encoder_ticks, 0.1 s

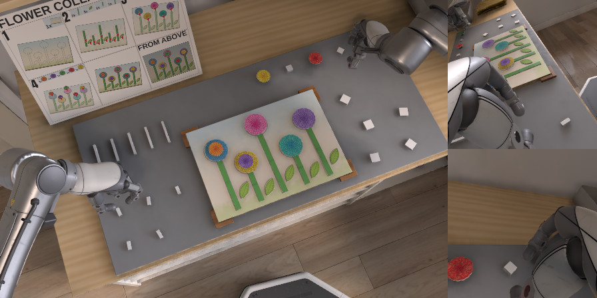R joints 74 64 -64 83 -114 61 -112, 757 -263 70, 10 26 -96, 93 -38 0, 21, tips 15 24 122, 17 77 124, 7 47 80, -11 43 71. L joints 68 93 -55 108 141 -80 -43, 484 362 150, -28 -5 -96, -18 98 0, 9, tips 17 -33 122, 18 -69 124, 7 -47 80, -11 -43 71. Torso joints 579. Base. Camera 250 194 1089, 31 -7 -95, -24 -97 0
2888,2771,1319,2991,748,2744,777,21,15,24,122,17,77,124,7,47,80,-11,43,71,2827,3105,1419,3272,3650,1139,1562,9,17,-33,122,18,-69,124,7,-47,80,-11,-43,71,579,0,0,2048

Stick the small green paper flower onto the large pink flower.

2872,2775,1328,2900,788,2700,682,21,15,25,122,17,76,124,7,47,80,-11,44,70,2827,3104,1419,3272,3650,1138,1563,9,17,-33,122,18,-68,123,6,-47,80,-11,-44,71,579,0,0,2048
